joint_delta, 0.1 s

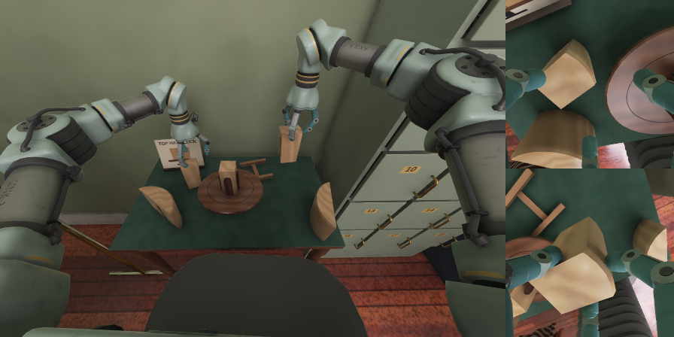R joints 109 18 -100 64 -110 114 -28, 604 -122 298, 0 0 -100, -82 -57 0, 52, tips 0 -38 146, 22 12 145, -32 19 146. L joints 92 35 -92 70 -123 110 -70, 605 262 178, -1 0 -100, 34 -94 0, 94, tips 0 55 147, 48 -27 147, -48 -28 147. Torso joints 358. Base. Camera 109 4 615, 70 3 -71, 4 -100 0

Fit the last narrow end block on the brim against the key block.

R511451536527495528577485t500513497i488494496m515487495 L475506508465489479552499t500501500i500500500m501500500 T502
